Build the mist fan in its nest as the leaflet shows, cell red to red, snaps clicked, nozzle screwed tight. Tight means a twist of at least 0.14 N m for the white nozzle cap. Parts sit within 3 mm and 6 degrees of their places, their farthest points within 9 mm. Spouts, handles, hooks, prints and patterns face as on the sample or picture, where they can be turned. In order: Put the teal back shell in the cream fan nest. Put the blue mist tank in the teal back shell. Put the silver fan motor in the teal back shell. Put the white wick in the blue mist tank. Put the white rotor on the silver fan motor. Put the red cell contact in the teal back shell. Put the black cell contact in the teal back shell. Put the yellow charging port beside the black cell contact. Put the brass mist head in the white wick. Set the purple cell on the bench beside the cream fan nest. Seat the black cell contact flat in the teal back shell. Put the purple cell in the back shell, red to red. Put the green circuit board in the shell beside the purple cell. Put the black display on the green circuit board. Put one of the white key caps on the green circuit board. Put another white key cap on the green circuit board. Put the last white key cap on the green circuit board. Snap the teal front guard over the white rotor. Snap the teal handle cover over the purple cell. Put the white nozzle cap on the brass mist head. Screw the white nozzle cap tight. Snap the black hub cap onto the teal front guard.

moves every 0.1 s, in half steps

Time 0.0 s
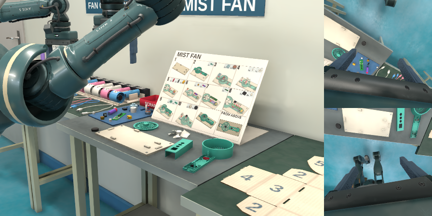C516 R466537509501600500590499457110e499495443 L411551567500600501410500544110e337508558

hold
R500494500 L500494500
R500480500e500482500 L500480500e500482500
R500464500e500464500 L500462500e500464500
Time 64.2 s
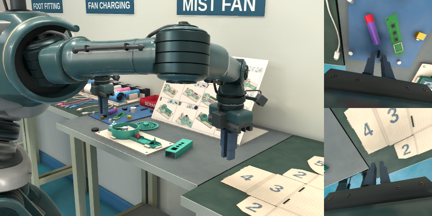C516 R541590456500600500552500415010e508517391 L438606608501600500564500423017e368524608

hold
hold
L500500498500500500483
hold
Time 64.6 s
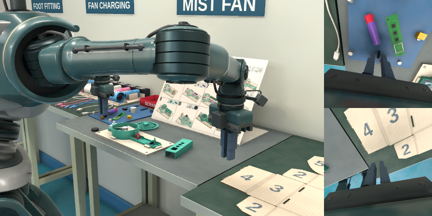C516 R541590456500600500552500415010e508517391 L438607608501600500564500423017e368524608

hold
hold
hold
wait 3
L502482498
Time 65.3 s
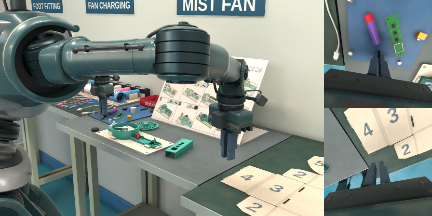C516 R541590456500600500552500415010e508517391 L438607608501600500564500423005e368524608

L508462492
L521450467
L538448441500498502500
L549460422500496502500
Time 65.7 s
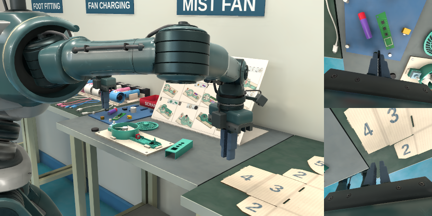C516 R541590456500600500552500415010e508517391 L441599603501600500564500423005e370522608

L557472410
L559482408500498500500e584476507
L559488408500498500500e594474501
L559494406e598480495
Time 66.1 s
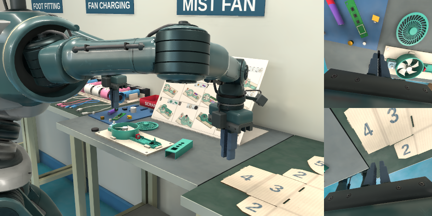C516 R541590456500600499552500415010e508517391 L455593581500600501566501425005e389517609

L559496406500496498500e602486487
L559498406e603486479
L559502408498498500500
L561502406498498500500
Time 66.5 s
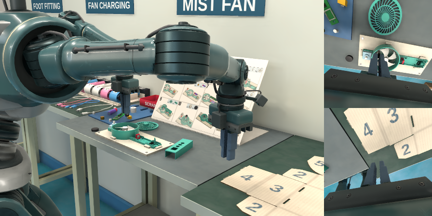C516 R541590456500600499552500415010e508518391 L468592561500600501567500426005e412514605

L561502406
L559504408500496500500
L559508408e592506441
L557514410e584510437
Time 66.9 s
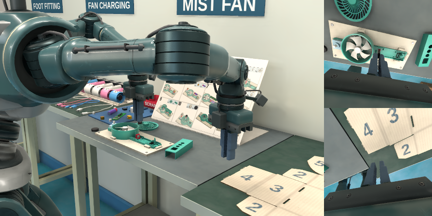C516 R541590456500600499552500415010e508517391 L481593540500600501569501428005e433515593

L553518416500498498500e574512435
L538524439
L523524465
L510516486
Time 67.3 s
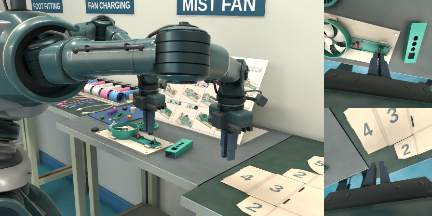C516 R541590456500600500552500415010e508517391 L489598527500600501570501428005e445518582

hold
hold
hold
hold
L500510500
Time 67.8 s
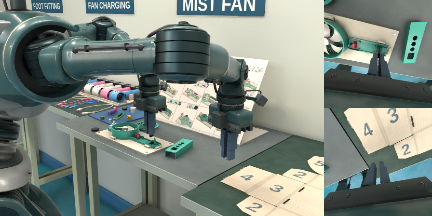C516 R541590456500600500552500415010e508517391 L490599526501600501570500428005e446519582

L500520500
L500524500
L500522502
L500516502
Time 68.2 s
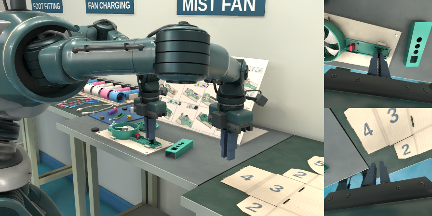C516 R541590456500600500552500415010e508517391 L490604526500600501570500428005e446522581

L500512500
L500510498
L500510500
L498516500
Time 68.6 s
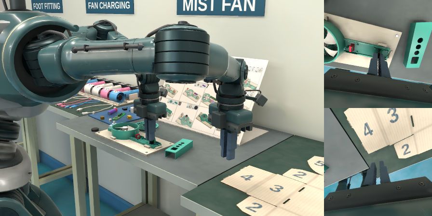C516 R541590456500600500552500415010e508517391 L490604526501600501570500428005e447522581

L498520500
L496526502498500502500
L496530502
hold
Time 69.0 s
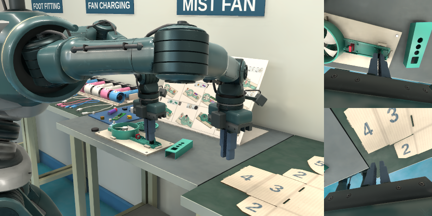C516 R540590456500600500552500415010e508517391 L490605526502600501570499428005e446522581

L496530502
hold
hold
L496530504
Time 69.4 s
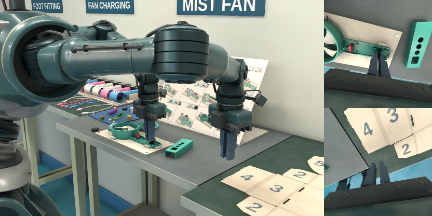C516 R540590456500600500552500415010e508517391 L489605526502600501570499428005e446523581

L496532504
hold
hold
hold
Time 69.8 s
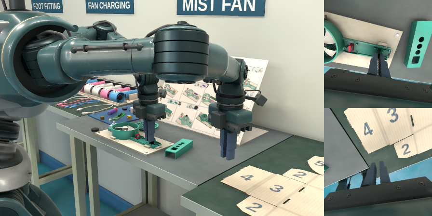C516 R540590456500600500552500415010e508517391 L489605526502600501570499428005e446523581

hold
L498534508
L496538508
L496542510
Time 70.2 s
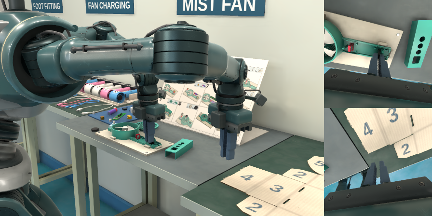C516 R540590456500600500552500415010e508517391 L489606526502600501570499428005e446523581

L496544510
L496542512
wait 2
L498522506
L500506502500498504510
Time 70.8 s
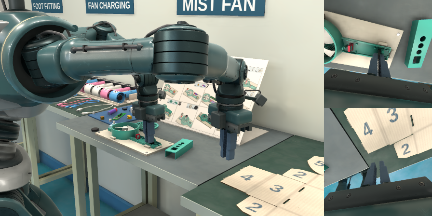C516 R540590456500600500552500415010e508517391 L489606526502600500570499428005e446523582

L500502502500500504508
L500502502500500502500
hold
hold
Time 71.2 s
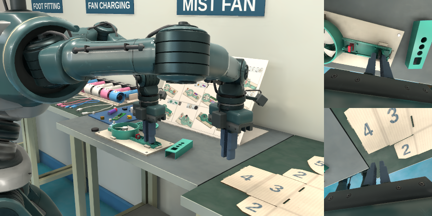C516 R541590456500600500552500415010e508517391 L489606526501600501570500428013e447524581

L500498500
L500496500500502500517
L500486502500508500500
L500476504500514500500
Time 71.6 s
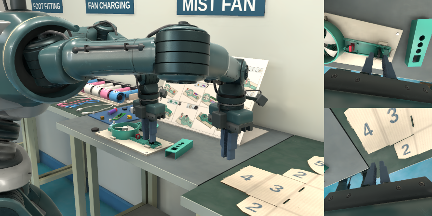C516 R541590456500600500552500415010e508517391 L489604526500600501567500426028e446523582

L496474512500524500500
L493478520500534500500
L491480526500538500500
L491484528500538500500
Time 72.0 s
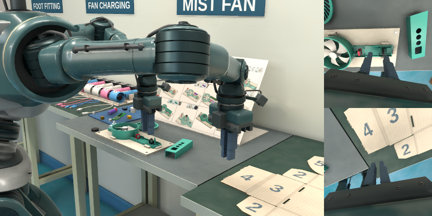C516 R541590456500600500552500415010e508517391 L487599531501600501547500412030e443520585

L491488530500538500500
L491492530500536500500
L489494532500536500500e479490519
L489494532500538500500
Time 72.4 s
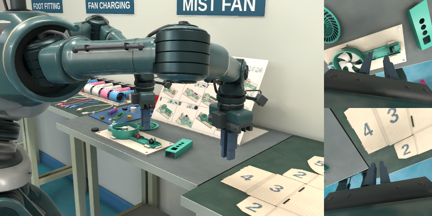C516 R541590456500600500552500415010e508517391 L485597538501600500520500402030e438518590

L491494532500538500500
L489496532500538502500
L489498532500538502500
L489498532500538500500
